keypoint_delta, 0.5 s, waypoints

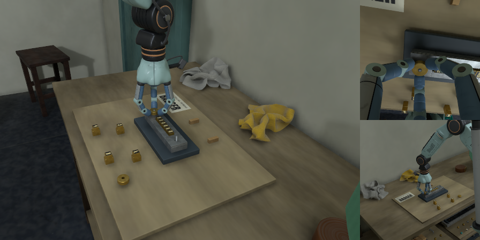R -53 386 660, 1 100 1, 10 1 -99, 21, tips 0 -18 146, 16 9 145, -17 9 146. Base. Camera 449, 3 53 84, 100 -5 0

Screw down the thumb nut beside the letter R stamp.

R500500500498500517502500484t500491501i507504501m493505500 B500500500
